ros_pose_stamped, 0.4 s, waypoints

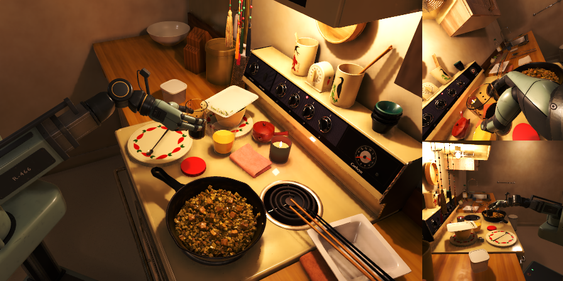R 474 477 1119, 54 69 -48, 78 -63 -4, 55, tips 14 7 124, 23 78 125, 6 77 125, -10 43 56. Camera 782 -243 1676, -26 72 -64, 94 34 0
pose: {position: {x: 0.4739, y: 0.4772, z: 1.1188}, orientation: {x: -0.780, y: -0.361, z: -0.454, w: 0.235}}
gripper: {position: 0.0553}
thumb: {thumb_x: 0.0144, thumb_y: 0.0069, thumb_z: 0.1244}
index: {index_x: 0.0234, index_y: 0.0777, index_z: 0.1253}
middle: {middle_x: 0.0061, middle_y: 0.0766, middle_z: 0.1251}
ring: {ring_x: -0.0100, ring_y: 0.0429, ring_z: 0.0559}

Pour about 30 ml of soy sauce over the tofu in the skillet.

pose: {position: {x: 0.5115, y: 0.4059, z: 1.1036}, orientation: {x: -0.795, y: -0.321, z: -0.428, w: 0.285}}
gripper: {position: 0.0403}
thumb: {thumb_x: 0.0159, thumb_y: 0.0279, thumb_z: 0.1226}
index: {index_x: 0.0225, index_y: 0.0676, index_z: 0.1240}
middle: {middle_x: 0.0060, middle_y: 0.0653, middle_z: 0.1221}
ring: {ring_x: -0.0100, ring_y: 0.0425, ring_z: 0.0561}
